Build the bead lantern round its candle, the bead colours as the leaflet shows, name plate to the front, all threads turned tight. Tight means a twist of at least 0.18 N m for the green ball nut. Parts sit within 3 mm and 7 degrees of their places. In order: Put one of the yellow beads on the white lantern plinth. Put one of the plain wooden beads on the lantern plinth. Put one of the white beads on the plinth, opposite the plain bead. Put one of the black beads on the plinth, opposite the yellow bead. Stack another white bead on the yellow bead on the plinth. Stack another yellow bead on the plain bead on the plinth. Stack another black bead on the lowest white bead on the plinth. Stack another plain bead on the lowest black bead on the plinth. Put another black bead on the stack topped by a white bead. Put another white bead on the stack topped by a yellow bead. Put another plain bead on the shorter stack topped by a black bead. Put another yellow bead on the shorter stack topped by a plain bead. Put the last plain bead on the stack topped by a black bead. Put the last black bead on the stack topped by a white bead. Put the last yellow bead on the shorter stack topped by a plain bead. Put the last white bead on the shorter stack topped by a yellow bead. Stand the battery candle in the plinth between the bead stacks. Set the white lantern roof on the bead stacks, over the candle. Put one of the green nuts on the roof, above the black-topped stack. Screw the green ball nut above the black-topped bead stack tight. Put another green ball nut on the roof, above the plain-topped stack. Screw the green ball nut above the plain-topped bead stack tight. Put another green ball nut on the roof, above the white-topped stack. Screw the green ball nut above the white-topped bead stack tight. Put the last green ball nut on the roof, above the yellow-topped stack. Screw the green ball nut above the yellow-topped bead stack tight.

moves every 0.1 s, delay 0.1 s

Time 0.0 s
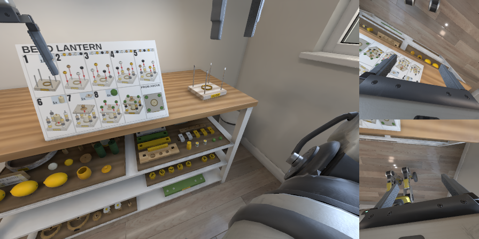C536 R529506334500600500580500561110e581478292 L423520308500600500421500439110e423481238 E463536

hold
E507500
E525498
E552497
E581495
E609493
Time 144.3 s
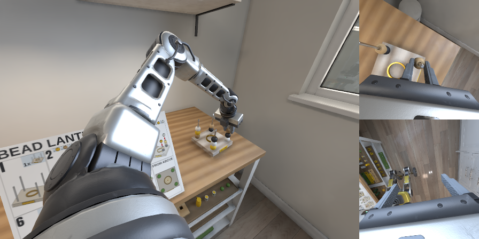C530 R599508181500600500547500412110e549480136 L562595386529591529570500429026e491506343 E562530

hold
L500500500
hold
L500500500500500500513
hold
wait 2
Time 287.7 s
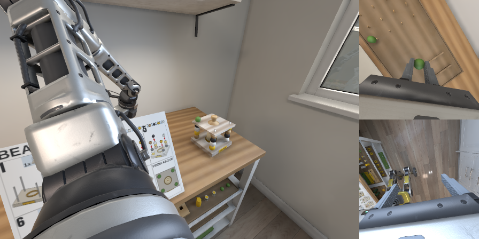C530 R599508181500600500547500412110e549480136 L435584383462591516540500592026e443486322 E562530

L547485519500529500500
L548486515500529500500
L549487511500529499500
L550486507500529499500
L550486503500529500500
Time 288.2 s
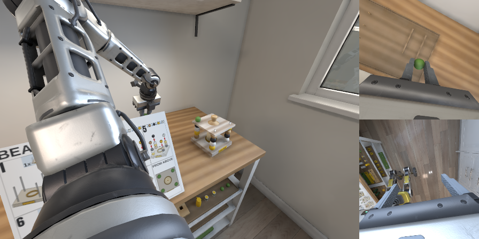C530 R599508181500600500547500412110e549480136 L462576392477591534583500556026e443486322 E562530

L549487500500529500500
L549487496500529499500
L550487491500529499500
L550487487500529500500
L550487484499529500500
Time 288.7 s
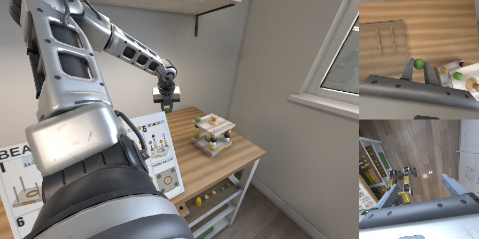C530 R599508181500600500547500412110e549480136 L490568390498591541600500503026e443488323 E562530

L550488482499529500500
L549488480500528499500
L548488478500528499500
L548489477500528500500
L547492478499527500500
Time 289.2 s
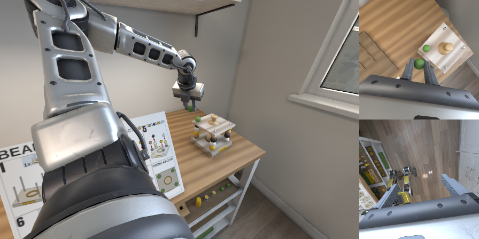C530 R599508181500600500547500412110e549480136 L517561379520591536587501450026e445492329 E562530

L545498480499526499500
L536512483500521499500
L527525488500515500500
L516531493500509500500
L507530497500504499500
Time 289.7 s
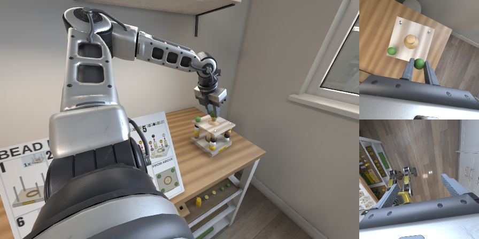C530 R599508181500600500547500412110e549480136 L536565370531592526562501422026e452497336 E562530

L502523499
L500514500
L500506500500500500500
L499502500
hold
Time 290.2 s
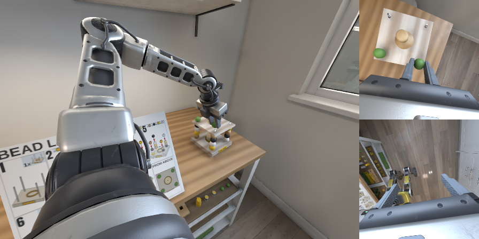C530 R599508181500600500547500412110e549480136 L538575369533591525559501419026e455499338 E562530

hold
hold
L501501500
L501503501
L501504501
L501505501
